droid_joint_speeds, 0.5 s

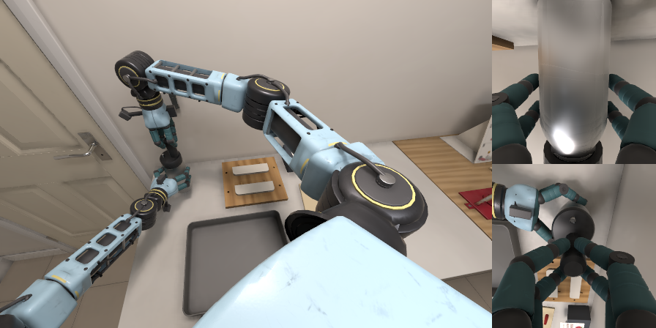R joints 87 30 -78 65 -97 98 -112, 589 -203 249, 0 0 -100, 83 -56 0, 4, tips 18 -12 131, 19 8 132, -19 12 132, -19 -13 131. L joints 62 0 -99 55 -32 -10 16, 594 -186 96, 58 -73 -35, 78 62 0, 71, tips 19 43 131, 19 -44 131, -19 -43 131, -19 43 131. Torso joints 806. Base. Head -47 49. Camera 108 -58 643, 45 -48 -76, -73 -68 0

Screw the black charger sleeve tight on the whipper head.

[-0.03, -0.01, 0.05, 0.00, -0.03, 0.02, 1.95, 1.00, 0.000, 0.009, -0.005, 0.000, -0.013, -0.009, 0.000, -0.018, -0.008, 0.000, 0.017, -0.006, 0.00, 0.00, 0.00, 0.00, 0.00, 0.00, 0.00, 0.50, 0.000, 0.000, 0.000, 0.000, 0.000, 0.000, 0.000, 0.000, 0.000, 0.000, 0.000, 0.000, 0.000, 0.000, 0.000, 0.000, 0.00, 0.00]
